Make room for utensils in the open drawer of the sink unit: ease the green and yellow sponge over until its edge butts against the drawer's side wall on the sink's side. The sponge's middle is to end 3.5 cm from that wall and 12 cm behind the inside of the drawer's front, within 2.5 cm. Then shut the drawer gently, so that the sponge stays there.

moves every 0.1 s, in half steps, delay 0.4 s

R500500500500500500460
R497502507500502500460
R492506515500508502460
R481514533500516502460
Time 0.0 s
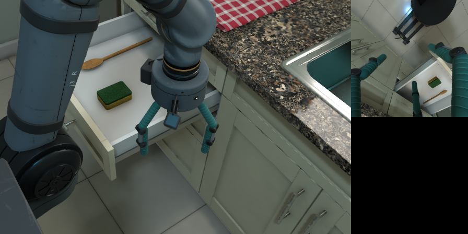C550 R513665374499600500419500442128e481550345

R470524553503524504460
R461530566503530504460
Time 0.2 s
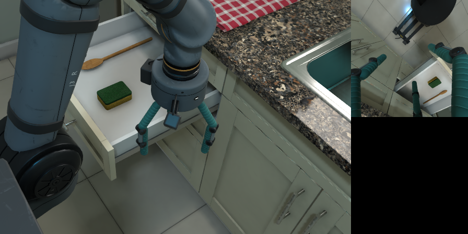C550 R513665374499600500419499442126e481550345

R458532573503534506460
R457532577503534506460
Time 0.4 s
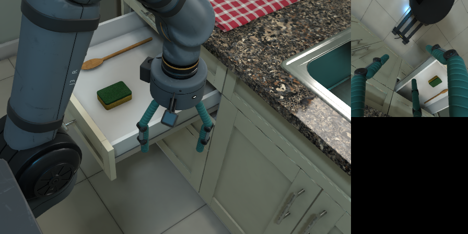C550 R512666376499600500416499445112e481551347

R457532579503536506500
R455532580505536505500
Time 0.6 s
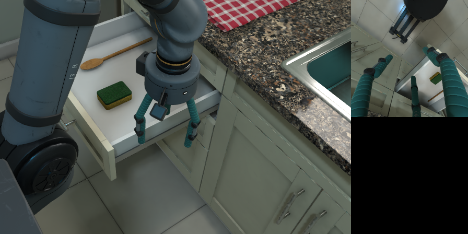C550 R508669383497600501411498454094e481552351

R455532578505534503500
R457532577505536505500
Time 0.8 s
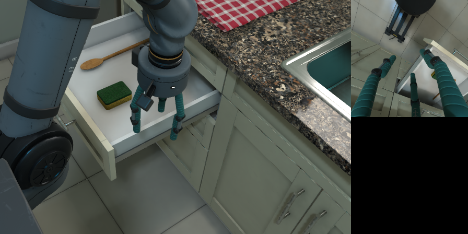C550 R503672391495600502406496466076e481554358

R457534577505536505500
R457534577505536505500
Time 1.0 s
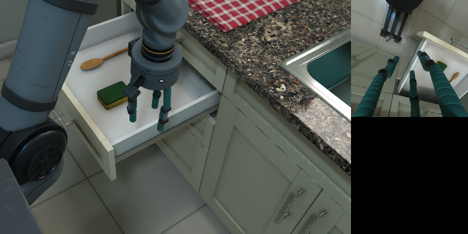C550 R498676400493600503402494480058e480557365

R455532580505536505500
R457532579505536505500
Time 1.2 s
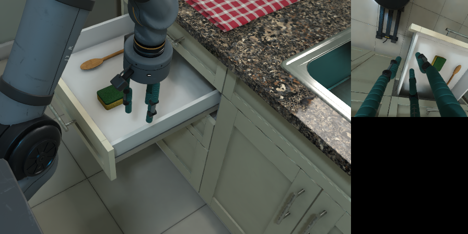C550 R493680408493600505401493493050e478560371

R457532577505536505500
R457532579505536505500
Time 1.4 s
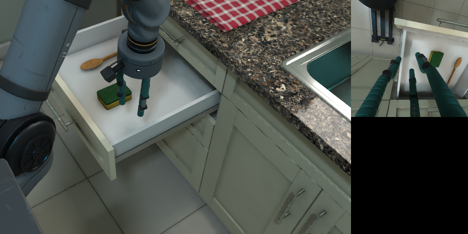C550 R490683415492599506400491503050e476564377

R457532579505536505500
R457532579503536506500
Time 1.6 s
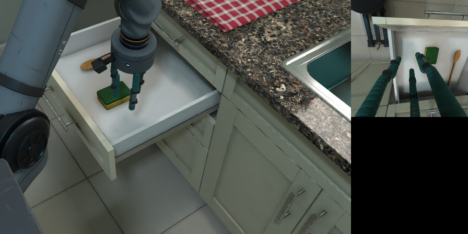C550 R485686423491599508402489517050e474568383

R459530579505534505500
R459532579505534505500
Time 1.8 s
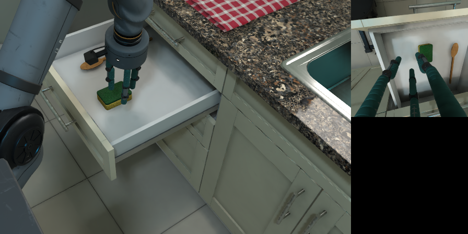C550 R479691434490599511407487533050e471573388

R459532579505536505500
R459532577505536503500
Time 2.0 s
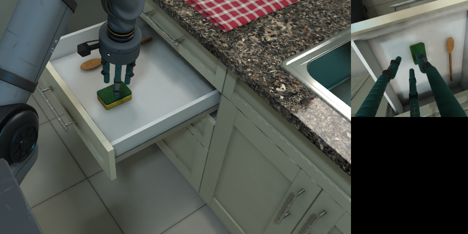C550 R474695442489599513412485546050e468578394

R462528572505532503500
R472522557505524503500
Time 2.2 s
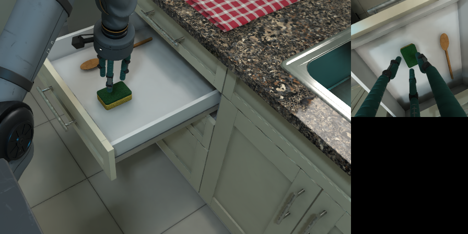C550 R470698451489598515420482557050e464583398

R481514537505518503500
R491506520
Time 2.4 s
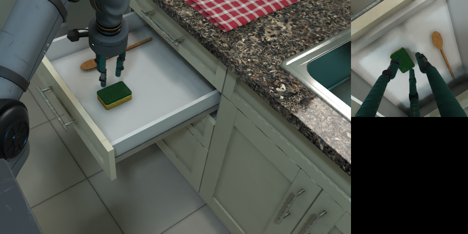C550 R465702459490598517429481567050e461589402

R497500509502504500500
hold
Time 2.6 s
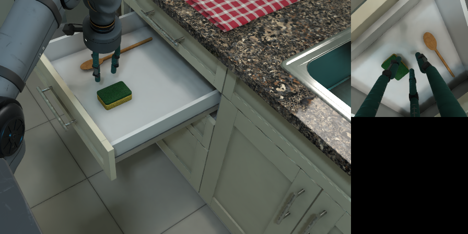C550 R461705467490598519437479575050e457596406

hold
R502500500
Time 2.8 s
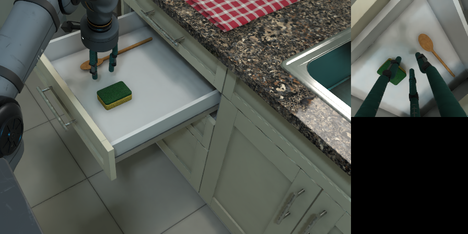C550 R459706469490598520441478578050e455600407

hold
hold
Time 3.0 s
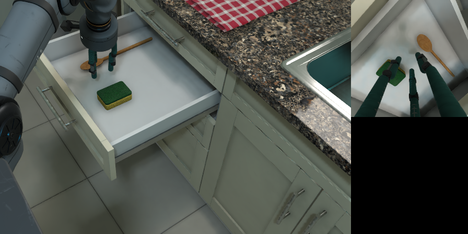C550 R459706470491597521442478579050e454601408

R502500502
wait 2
R500502500
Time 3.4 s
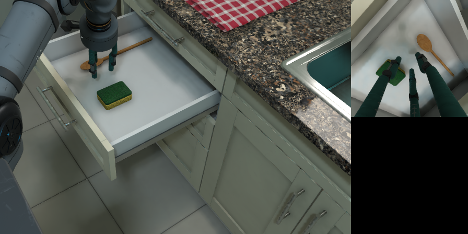C550 R459706470491597521442478578050e454600408

R502514498
R505528493500498500500
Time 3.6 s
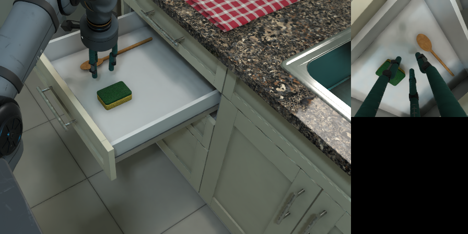C550 R459706471491597521442478578050e455601408

R508544489
R512552484
R517536477
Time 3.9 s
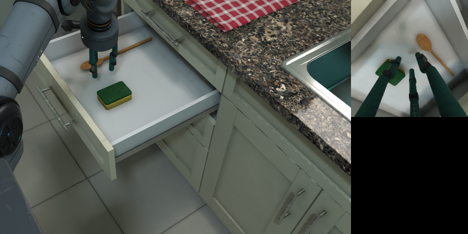C550 R459707471491597521442478578050e455601408

R525514468498500498500
R536502454493500497500
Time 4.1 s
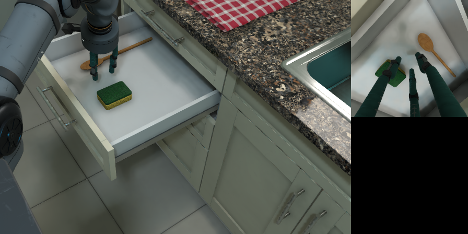C550 R459709470491597521442478578050e455603408

R542502443489500496500
R546502441487500494500
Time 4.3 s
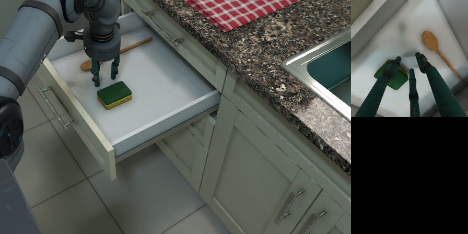C550 R461715468491597521441478578050e456606408

R546502441487500494500
R546502441487500494500
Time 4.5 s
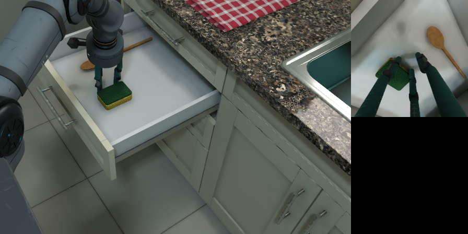C550 R463717466491597521441478578050e458605408

R546502441487500494500
R544502441487500496500
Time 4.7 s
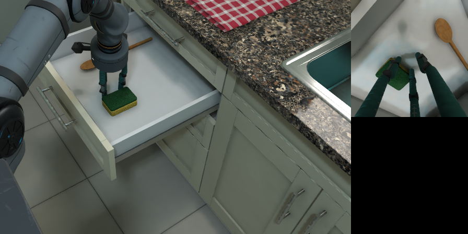C550 R467717460492598518441481579050e461603406

R542502445487500496500
R534502454489500496500
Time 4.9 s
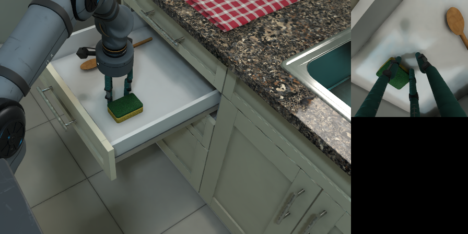C550 R473718452495599512441487579050e463601405

R523502466491500497500
R515500480
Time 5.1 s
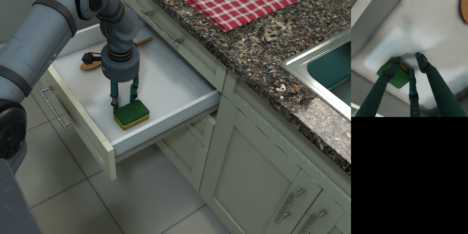C550 R477718447497600509440491580050e466599404

R512500486
R507500491
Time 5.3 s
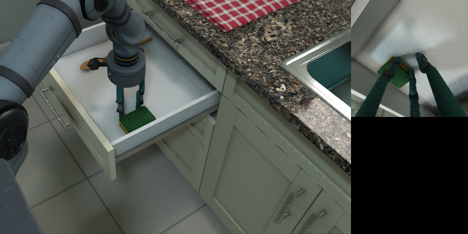C550 R483718440499600504440496580050e469598403

hold
hold
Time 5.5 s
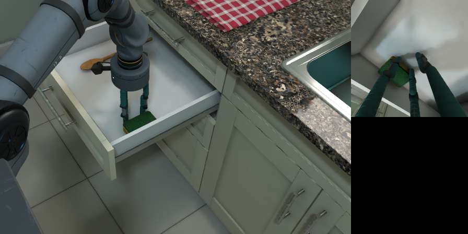C550 R486718436500600501440499580050e470598402

R493496509
R486486516500502498460
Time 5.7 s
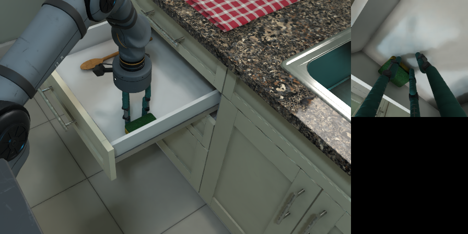C550 R487718434500600500440500580050e471597401

R478464515502500498460
R471440510502500498460
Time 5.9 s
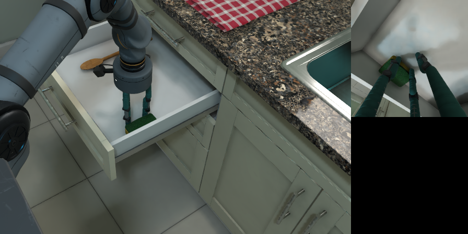C550 R487718434500600500440500580050e471597401

R466420505502500498463
R460410502
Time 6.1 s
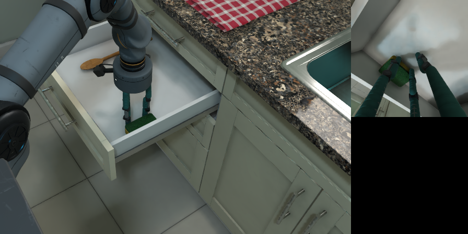C550 R487718434500600500440500580050e471597401

R445416498502500498500
R430430490503500495500
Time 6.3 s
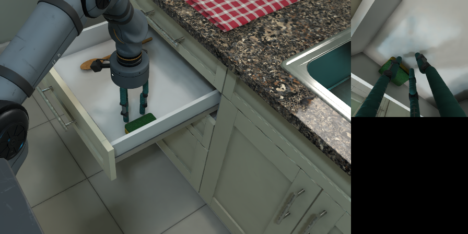C550 R484714436501600500440500580044e468595401

R414454483503500493500
R404476478503500491500
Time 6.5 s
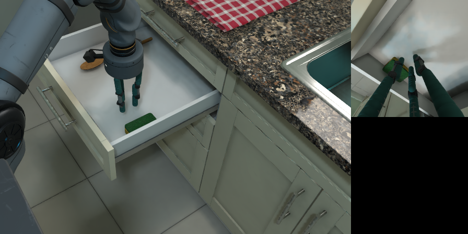C550 R481706437502600502440500580028e464587399

R401492474505500491500
R399498473505500493500e419474484
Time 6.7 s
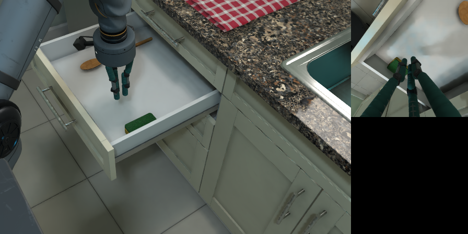C550 R477698437502600502440499580015e459579396

R403506472505500493500e421484488
R408516478505500491500e416498492
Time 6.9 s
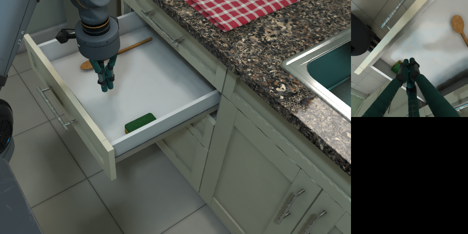C550 R466690435505600505440499580005e451573393

R429536488505500491500
R451552497503500493500
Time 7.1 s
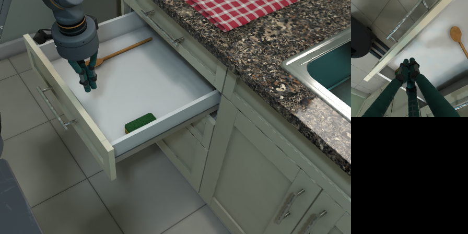C550 R455689432508599507440500580005e441569391

R476548504503502495500
R493532505
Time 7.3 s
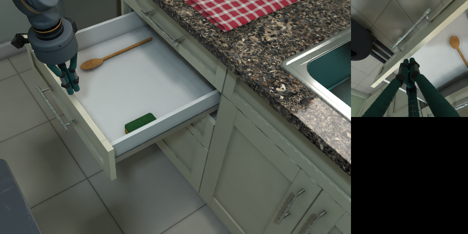C550 R445689429511599509440499580005e432567390

R499516504
hold
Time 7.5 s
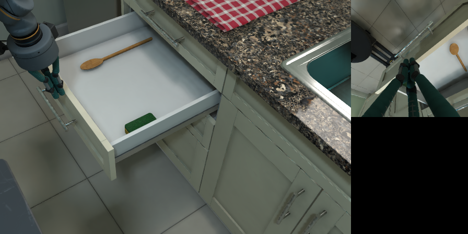C550 R436693428515598511440500580005e424569390

hold
hold
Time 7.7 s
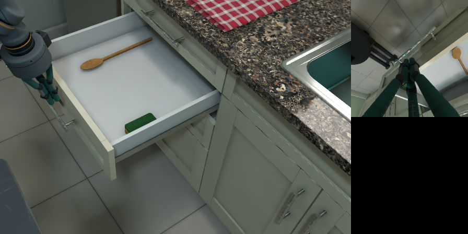C550 R433699428517598512440501580005e420574392

hold
hold
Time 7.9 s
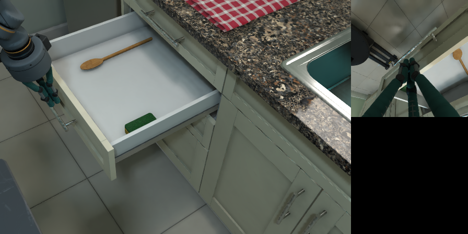C550 R433701428517598512440500580005e419575393

R507500505
R514498510
R520500515502500498500
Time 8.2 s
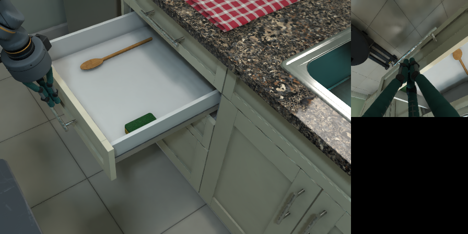C550 R433701428517598512440500580005e419575393

R527500520
R534500525505500493500
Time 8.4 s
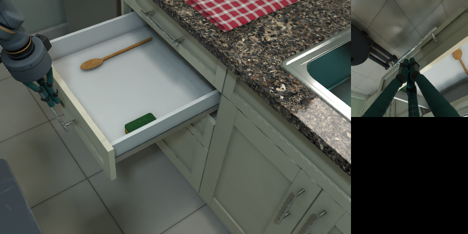C550 R433701428517598512440500580005e419575393

R548500537510500488500
R562500549514500484500
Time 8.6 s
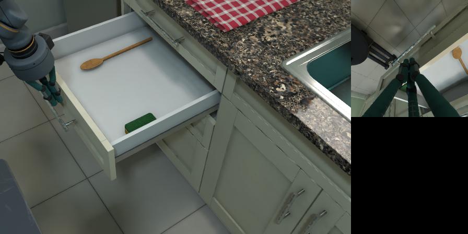C550 R435701429517598512441500580005e420575393

R571500556515500481500
R578500559517500477500
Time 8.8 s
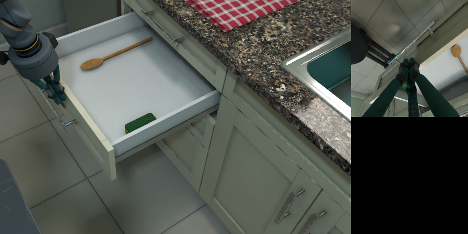C550 R438701431518597513440501580005e422576394

R580498559517500477500
R580498559517500477500
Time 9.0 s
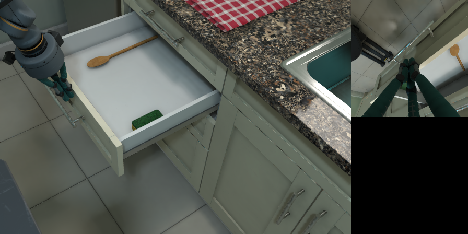C550 R443701436523596517441500580005e422578394

R582498560516500475500
R582498560516500475500e513558506
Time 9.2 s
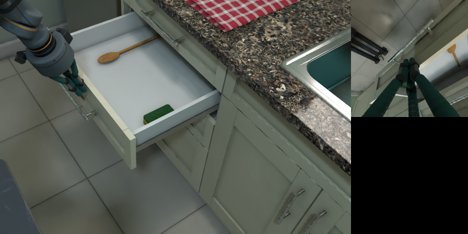C550 R449701440528594521441500580005e423582394

R580500559517500477500
R580500559517500479500
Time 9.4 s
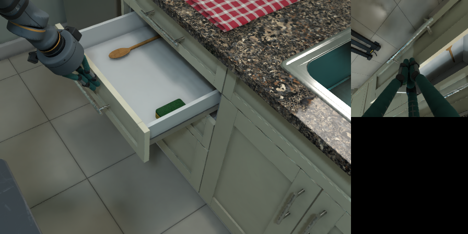C550 R458702447536589527440500580005e423587393

R580498559517500477500
R580498559517498477500
